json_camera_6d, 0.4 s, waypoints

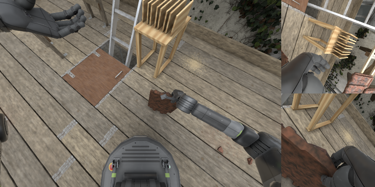R 218 45 647, -2 47 88, 28 -85 45, 13, tips 16 38 124, 22 67 127, 4 64 127, -14 63 122, -32 77 112. L -186 -243 236, 86 -51 -4, 1 10 -100, 67, tips 15 -6 124, 21 -88 125, 4 -88 125, -12 -89 122, -27 -87 110. Base. Head 0 40. Camera 1009, 0 -36 -93
{"right": {"position": [0.218, 0.045, 0.647], "rotation": [-0.958, -0.262, 0.113, 0.284, -0.845, 0.453], "gripper": 0.013, "thumb": [0.016, 0.038, 0.124], "index": [0.022, 0.067, 0.127], "middle": [0.004, 0.064, 0.127], "ring": [-0.014, 0.063, 0.122], "little": [-0.032, 0.077, 0.112]}, "left": {"position": [-0.186, -0.243, 0.236], "rotation": [-0.512, -0.854, -0.090, 0.010, 0.099, -0.995], "gripper": 0.067, "thumb": [0.015, -0.006, 0.124], "index": [0.021, -0.088, 0.125], "middle": [0.004, -0.088, 0.125], "ring": [-0.012, -0.089, 0.122], "little": [-0.027, -0.087, 0.110]}, "base": [0.000, 0.000, 0.000], "head": [0.000, 0.700]}

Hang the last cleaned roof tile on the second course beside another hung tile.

{"right": {"position": [0.179, 0.067, 0.645], "rotation": [-0.978, -0.194, 0.075, 0.206, -0.858, 0.471], "gripper": 0.000, "thumb": [0.018, 0.061, 0.114], "index": [0.022, 0.057, 0.125], "middle": [0.004, 0.057, 0.124], "ring": [-0.014, 0.060, 0.121], "little": [-0.031, 0.073, 0.112]}, "left": {"position": [-0.187, -0.243, 0.236], "rotation": [-0.513, -0.854, -0.089, 0.009, 0.098, -0.995], "gripper": 0.068, "thumb": [0.015, -0.006, 0.125], "index": [0.021, -0.089, 0.126], "middle": [0.004, -0.088, 0.125], "ring": [-0.012, -0.089, 0.122], "little": [-0.027, -0.091, 0.109]}, "base": [0.029, 0.000, -0.060], "head": [0.000, 0.701]}
